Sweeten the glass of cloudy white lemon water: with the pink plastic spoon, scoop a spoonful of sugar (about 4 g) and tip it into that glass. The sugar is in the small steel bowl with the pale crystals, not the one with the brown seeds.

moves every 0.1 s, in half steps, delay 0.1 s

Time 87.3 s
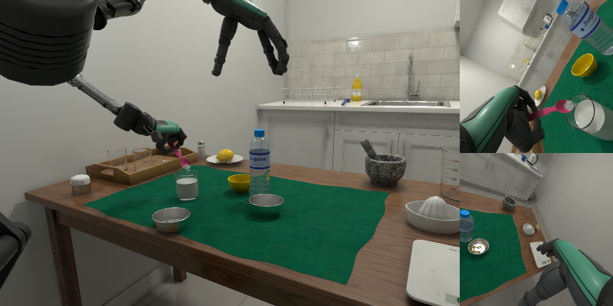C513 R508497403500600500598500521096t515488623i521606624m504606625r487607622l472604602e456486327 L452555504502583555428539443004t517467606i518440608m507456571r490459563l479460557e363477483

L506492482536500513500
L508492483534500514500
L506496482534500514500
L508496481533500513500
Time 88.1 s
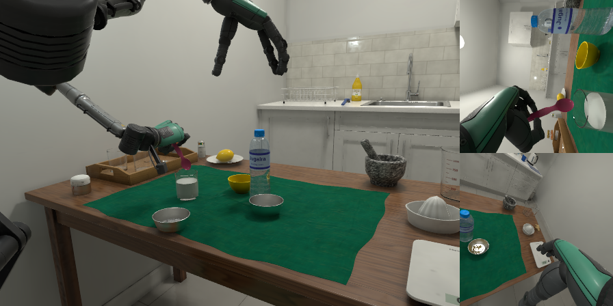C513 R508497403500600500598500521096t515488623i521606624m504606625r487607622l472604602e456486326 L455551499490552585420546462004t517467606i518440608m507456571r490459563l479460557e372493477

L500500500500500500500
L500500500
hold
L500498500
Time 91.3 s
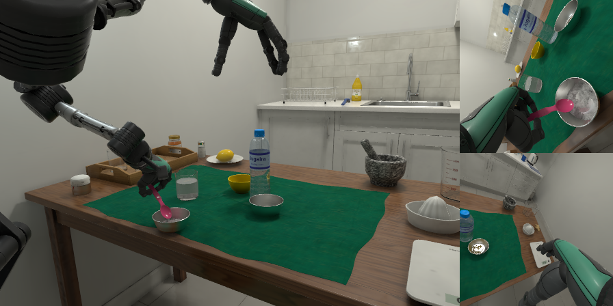C513 R508497403500600500598500521096t515488623i521606624m504606625r487607622l472604602e456486326 L446574451467589532442508419004t517467606i518440608m507456571r490459563l479460557e379510462

L497530500493500492500
L497524500490500484500
L501518498486500479500
L508516496485500478500
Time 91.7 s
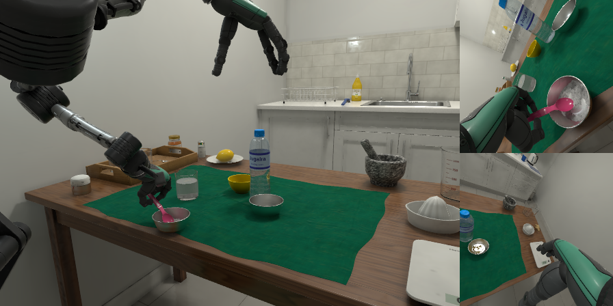C513 R508497403500600500598500521096t515488623i521606624m504606625r487607622l472604602e456486327 L446580451475593527443508418004t517467606i518440608m507456571r490459563l479460557e376510462

L513514493485500478500
L515512491486500482500
L515508491490500484500
L512506491488500483500
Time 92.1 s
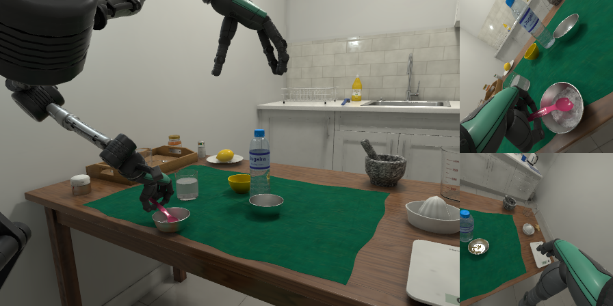C513 R508497403500600500598500521096t515488623i521606624m504606625r487607622l472604602e456486327 L449583449489598517444508417004t517467606i518440608m507456571r490459563l479460557e372509464

L508504493486500479500
L504502498484500475500
L502502501481500472500
L499500502479502471500
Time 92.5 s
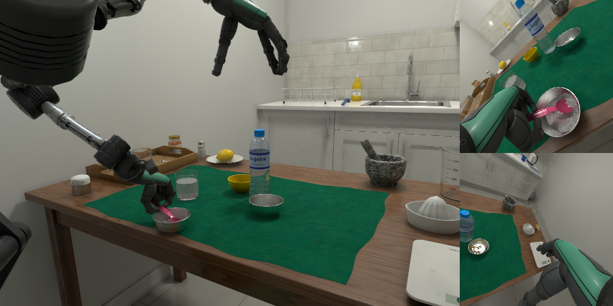C513 R508497403500600500598500521096t515488623i521606624m504606625r487607622l472604602e456486327 L452585448505600506445508417004t517467606i518440608m507456571r490459563l479460557e368508465

L498500503479502471500
L496498505478504470500
L494498508478506470500e471464523
L493498509479506471500e474466520
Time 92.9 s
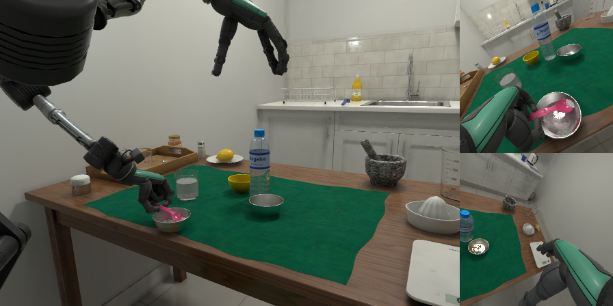C513 R508497403500600500598500521096t515488623i521606624m504606625r487607622l472604602e456486327 L452584448527596490445507417004t517467606i518440608m507456571r490459563l479460557e360502470

L493498509480504474500e476474514
L495500506485502480500
L496500502490502487500
L499498502
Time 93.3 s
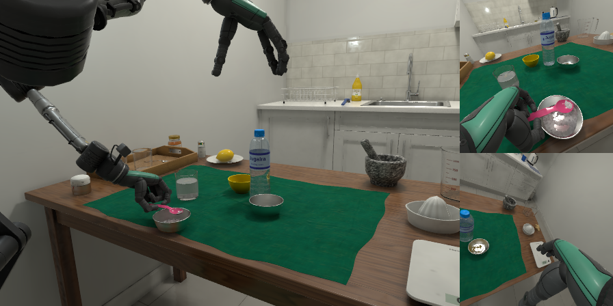C513 R508497403500600500598500521096t515488623i521606624m504606625r487607622l472604602e456486327 L451584449542588477444506418004t517467606i518440608m507456571r490459563l479460557e355496473

hold
L500500500498500499500
hold
hold
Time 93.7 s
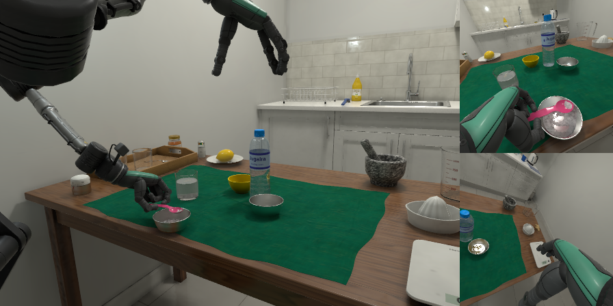C513 R508497403500600500598500521096t515488623i521606624m504606625r487607622l472604602e456486327 L451584449544587475443505418004t517467606i518440608m507456571r490459563l479460557e354496473

hold
hold
hold
hold
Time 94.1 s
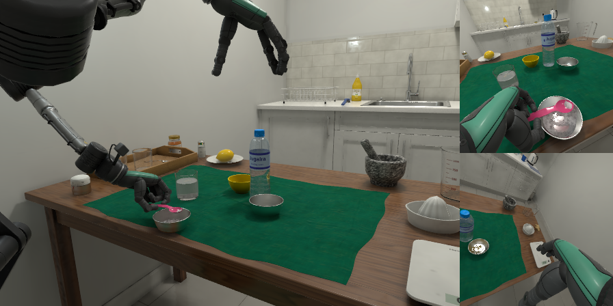C513 R508497403500600500598500521096t515488623i521606624m504606625r487607622l472604602e456486327 L451584449544587476443505418004t517467606i518440608m507456571r490459563l479460557e354496473

hold
hold
hold
hold
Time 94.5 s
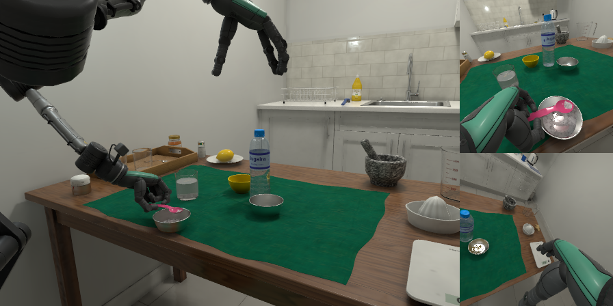C513 R508497403500600500598500521096t515488623i521606624m504606625r487607622l472604602e456486327 L451584449544587476443505418004t517467606i518440608m507456571r490459563l479460557e354496473

hold
hold
hold
hold
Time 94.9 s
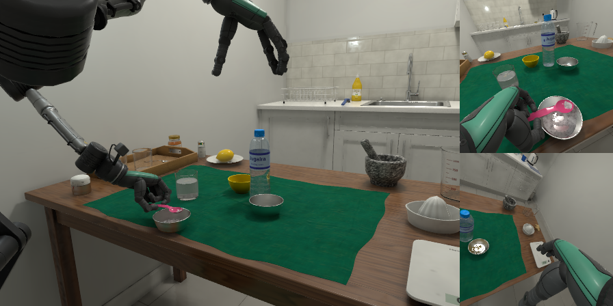C513 R508497403500600500598500521096t515488623i521606624m504606625r487607622l472604602e456486327 L451584449544587476443505418004t517467606i518440608m507456571r490459563l479460557e354496473

hold
hold
hold
hold
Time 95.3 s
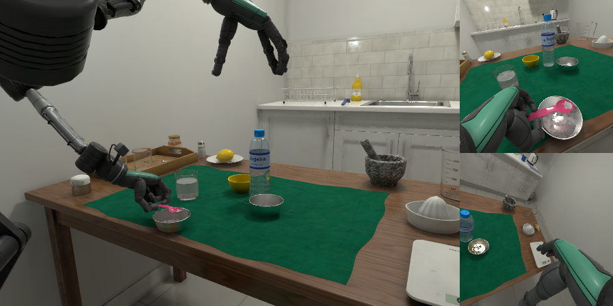C513 R508497403500600500598500521096t515488623i521606624m504606625r487607622l472604602e456486327 L451584449544587476443505418004t517467606i518440608m507456571r490459563l479460557e354496473

hold
hold
hold
hold
